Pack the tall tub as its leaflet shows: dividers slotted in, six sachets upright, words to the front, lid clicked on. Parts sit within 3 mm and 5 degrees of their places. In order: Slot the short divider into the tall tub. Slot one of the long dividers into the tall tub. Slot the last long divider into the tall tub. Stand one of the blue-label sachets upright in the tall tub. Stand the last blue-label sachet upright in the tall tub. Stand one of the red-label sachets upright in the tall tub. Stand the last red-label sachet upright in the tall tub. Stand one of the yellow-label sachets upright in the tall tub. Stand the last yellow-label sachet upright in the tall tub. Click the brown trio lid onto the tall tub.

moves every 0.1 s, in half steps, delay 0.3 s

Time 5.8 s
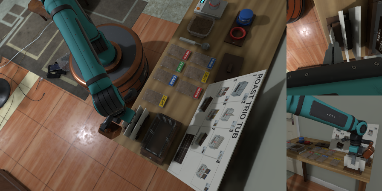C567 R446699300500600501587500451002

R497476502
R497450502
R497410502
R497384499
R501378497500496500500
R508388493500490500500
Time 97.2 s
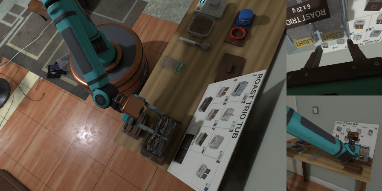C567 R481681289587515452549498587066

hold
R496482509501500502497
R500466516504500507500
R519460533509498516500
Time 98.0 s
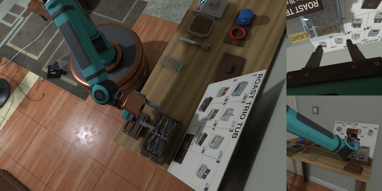C567 R483677292586520453548498588063

R581502570517498536500
R576504566516498534500
R575508564518498534500
R575510564518498534500
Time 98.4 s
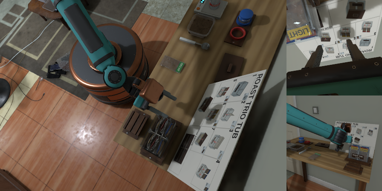C567 R496676303580542458547498588063

R580516566519498535500
R585518573519498540500
R592524578520498544500
R598530580521498545500
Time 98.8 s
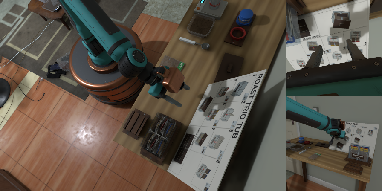C567 R509677313572559464546499589063

R598532582522498547500
R598536583522498547500
R598540583522498547500
R598542585523498547500
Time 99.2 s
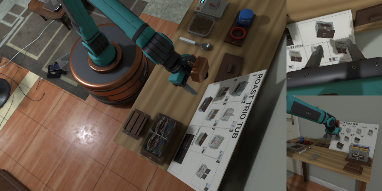C567 R524681325556578472545499589063

R600546584523496547500
R597548584523496547500
R592554580523496547500
R581562572521498543500
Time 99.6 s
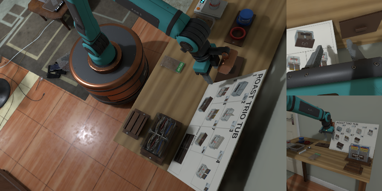C567 R540687338534592483544500590063

R565566558518498538500
R546566540513498527500
R527554525509498515500
R510534513
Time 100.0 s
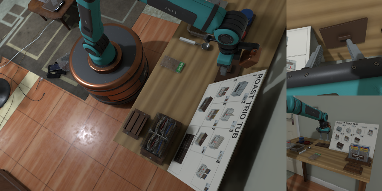C567 R556698351508600496542501591063

R503516505503500503500
hold
hold
hold
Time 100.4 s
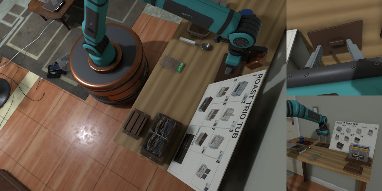C567 R559704354501600500542500591063

hold
R503514503
R509528505
R509540505
R504542505
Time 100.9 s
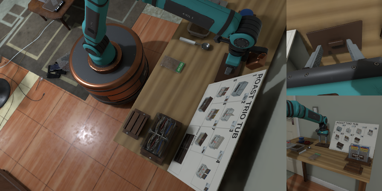C567 R559705354500600500542500591063

R501530502
hold
R498506501
R496502502500502500460
